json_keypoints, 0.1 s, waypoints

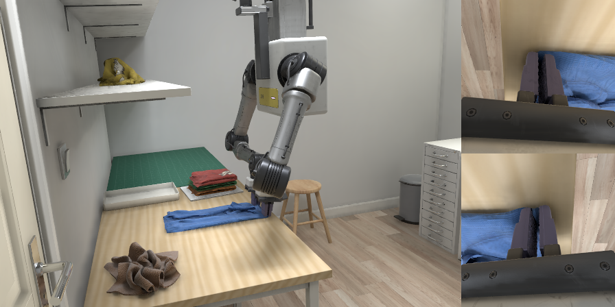R 137 -73 16, 16 1 -99, -99 0 -16, 8. L 138 62 19, 16 0 -99, 99 -1 16, 6. Base. Camera 606 1391 576, -24 -95 -22, -96 26 -6
{"right": {"points": [117.3, -73.4, 134.4, 150.3, -72.7, 18.2, 122.8, -72.6, 13.8]}, "left": {"points": [119.1, 62.8, 137.2, 150.8, 62.2, 20.7, 125.3, 62.4, 16.6]}, "base": [0.0, 0.0, 0.000]}

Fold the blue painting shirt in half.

{"right": {"points": [117.4, -73.7, 132.4, 150.4, -73.5, 16.2, 123.0, -73.4, 11.7]}, "left": {"points": [119.1, 62.8, 136.9, 151.4, 62.4, 20.5, 124.6, 62.6, 16.2]}}
